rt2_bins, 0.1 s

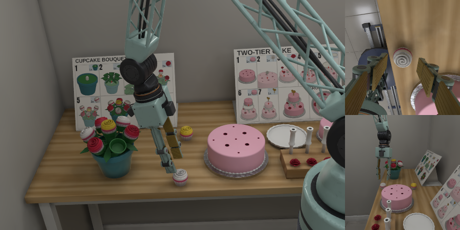R 480 -312 99, -23 7 -97, -26 -96 0, 66. Base. Camera 404 745 930, 5 -85 -53, -100 -2 -7

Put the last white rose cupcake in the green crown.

0 126 128 122 128 128 128 160 128 128 128
